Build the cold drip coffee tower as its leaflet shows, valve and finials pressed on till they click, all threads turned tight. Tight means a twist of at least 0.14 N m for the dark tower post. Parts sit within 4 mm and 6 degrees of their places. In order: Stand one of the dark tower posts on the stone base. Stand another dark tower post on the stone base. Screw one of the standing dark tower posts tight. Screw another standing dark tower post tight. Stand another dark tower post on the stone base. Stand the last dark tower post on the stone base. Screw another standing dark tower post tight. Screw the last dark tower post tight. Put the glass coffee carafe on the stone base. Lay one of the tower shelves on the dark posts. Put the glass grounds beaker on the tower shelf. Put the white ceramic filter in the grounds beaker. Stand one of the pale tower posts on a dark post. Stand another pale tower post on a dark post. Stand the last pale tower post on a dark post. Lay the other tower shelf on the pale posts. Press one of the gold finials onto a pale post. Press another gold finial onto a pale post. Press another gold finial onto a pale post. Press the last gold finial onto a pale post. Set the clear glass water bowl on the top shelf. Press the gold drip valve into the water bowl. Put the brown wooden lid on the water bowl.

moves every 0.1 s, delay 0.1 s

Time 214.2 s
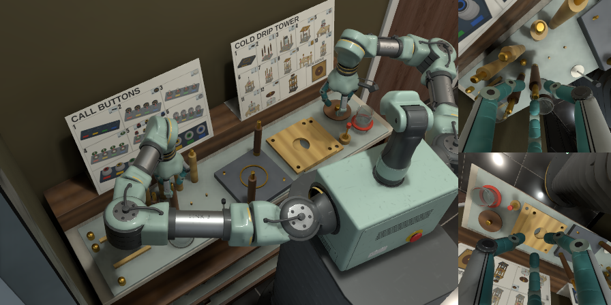C552 R586774508500600500415500447036t500474646i523513646m477513647e652735517 L459794447500600500587500549036t500526646i523487647m478487646e447728378

L501517500500501501500
L501509500
hold
L501499499500500500500
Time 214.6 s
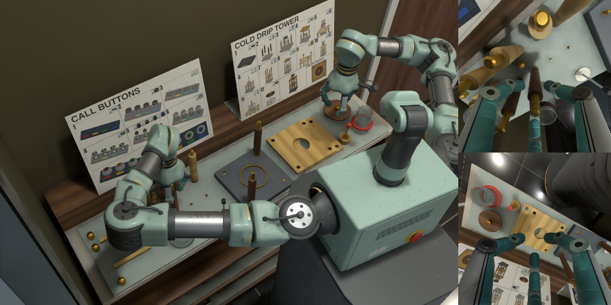C552 R586774508500600500415500447036t500474646i523513646m477513647e652735517 L459801447500600500588500548036t500526646i523487647m478487646e446730378

hold
hold
Lt500492500i492505500m507504500
Lt500488500i489506500m510506500
